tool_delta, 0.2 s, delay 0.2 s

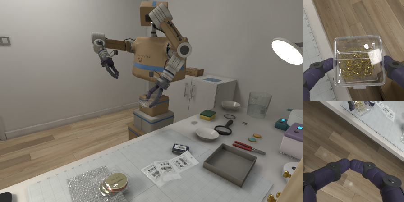R -203 194 982, 50 67 -55, -41 -38 -83, 0, tips 0 -12 143, 0 1 143. L -2 289 813, -53 83 -18, -31 0 95, 61, tips 0 46 146, 0 -32 147. Camera 428, 1 32 95, 100 -3 0

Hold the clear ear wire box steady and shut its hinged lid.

R500500500t500506497i500491495 L454416485530500457486t500475496i500535488
